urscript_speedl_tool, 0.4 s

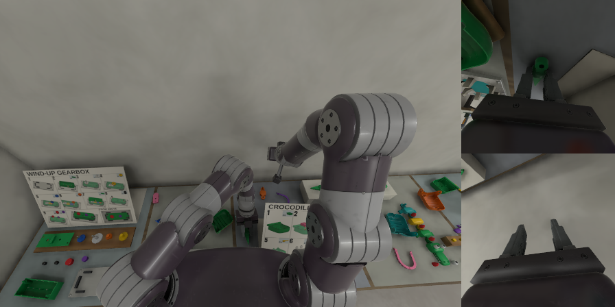R 190 566 480, 7 76 64, -99 -1 11, 51. L 75 872 267, 5 91 -41, 99 0 11, 25. Base. Head -2 49. Camera 892, 0 76 65, 100 0 0

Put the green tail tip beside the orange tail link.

speedl(in_tool([0.000, 0.000, 0.000, 0.00, 0.00, 0.00]), a=5) # right
rq_move(118) # right
speedl(in_tool([-0.013, -0.010, -0.053, -0.02, 0.00, -0.04]), a=5) # left
rq_move(255) # left
set_base([0.000, 0.000, 0.000])
set_head([0.00, 0.00])
